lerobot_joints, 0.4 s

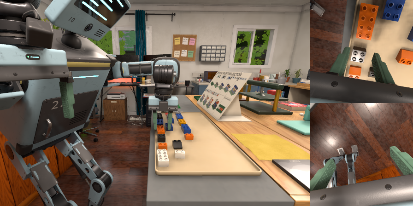R joints 149 65 -94 122 -69 101 -121, 404 -299 1002, -1 0 -100, 0 -100 0, 110. L joints 128 28 -97 104 94 -85 9, 486 95 859, -1 0 -100, 91 40 -1, 45. Torso joints 334. Base. Camera 689 -438 1097, -39 89 -24, 91 41 1
{"right_j1.pos": 149.3, "right_j2.pos": 65.0, "right_j3.pos": -94.3, "right_j4.pos": 122.2, "right_j5.pos": -68.7, "right_j6.pos": 101.0, "right_j7.pos": -121.1, "right_grip.pos": 100, "left_j1.pos": 127.5, "left_j2.pos": 28.2, "left_j3.pos": -96.6, "left_j4.pos": 104.1, "left_j5.pos": 94.4, "left_j6.pos": -85.4, "left_j7.pos": 9.3, "left_grip.pos": 41, "t1.pos": 334.4, "forward.pos": 0.0, "left.pos": 0.0, "turn_left.pos": 0.0}

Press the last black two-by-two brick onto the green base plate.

{"right_j1.pos": 149.3, "right_j2.pos": 65.1, "right_j3.pos": -94.3, "right_j4.pos": 122.2, "right_j5.pos": -68.7, "right_j6.pos": 101.0, "right_j7.pos": -121.1, "right_grip.pos": 100, "left_j1.pos": 127.0, "left_j2.pos": 25.4, "left_j3.pos": -96.2, "left_j4.pos": 101.9, "left_j5.pos": 94.0, "left_j6.pos": -85.3, "left_j7.pos": 9.8, "left_grip.pos": 41, "t1.pos": 334.4, "forward.pos": 0.0, "left.pos": 0.0, "turn_left.pos": 0.0}
